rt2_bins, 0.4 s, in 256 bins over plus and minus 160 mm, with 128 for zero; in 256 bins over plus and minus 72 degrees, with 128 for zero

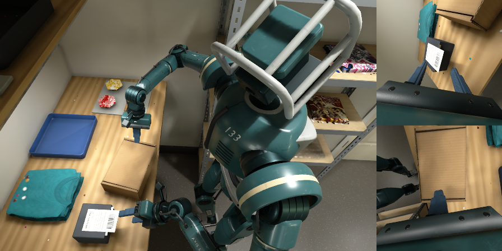R 385 -219 145, 9 27 -96, 97 -23 3, 0. L 428 89 114, 82 -19 -54, -53 11 -84, 59. Base. Camera 318 388 961, -15 -62 -77, -98 17 5

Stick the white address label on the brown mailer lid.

0 128 128 128 128 128 128 254 131 127 125 128 128 128 118 128 128 128
